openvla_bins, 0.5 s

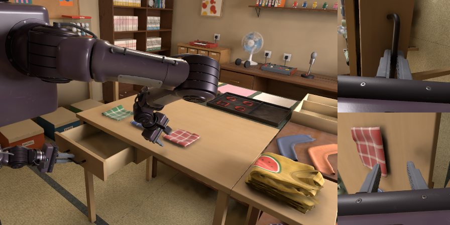R -18 107 1015, 34 52 78, -51 80 -32, 45. L -430 199 1069, 66 15 73, -29 95 8, 10. Base. Camera 1332, 6 -92 -39

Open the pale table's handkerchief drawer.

128 128 128 128 128 128 105 121 131 120 124 126 131 1 128 128 128
